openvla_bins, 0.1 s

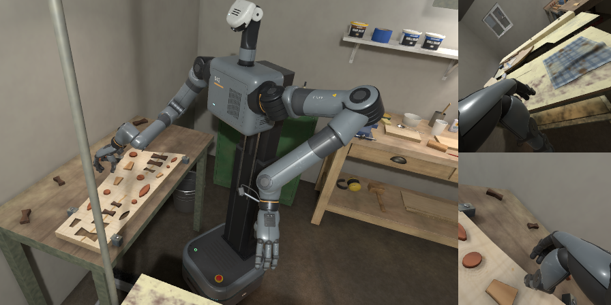R -549 76 1283, -11 84 53, -99 -11 -2, 32, tips 17 23 123, 26 72 124, 6 71 125, -13 40 66. L 95 309 910, -11 84 54, -4 -54 84, 96, tips 17 13 122, 29 -106 123, 6 -107 125, -18 -107 121. Base. Camera 1725, 11 -83 -54

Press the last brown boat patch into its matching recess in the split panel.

120 120 139 126 149 141 86 128 128 128 128 128 128 128 128 128 128 128 128 128 128 128 128 128 128 255 128 128 128 128 128 128 128 128 128 128 128 128 128 128 128
